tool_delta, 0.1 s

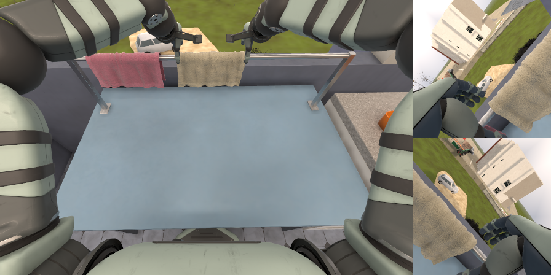R 128 325 546, 0 98 21, 1 -21 98, 66, tips 12 0 104, 18 78 105, 3 78 105, -11 79 102. L -92 324 545, 0 98 22, 0 22 -98, 66, tips 12 0 105, 18 -78 106, 4 -79 105, -10 -79 102. Base. Head 0 57. Camera 1475, 0 84 54, 100 0 0

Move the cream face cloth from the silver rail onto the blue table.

R500522504500500500500t500501500i500500500m500500500r500500500 L501478504500500500499t500500500i500500500m500500500r500500500
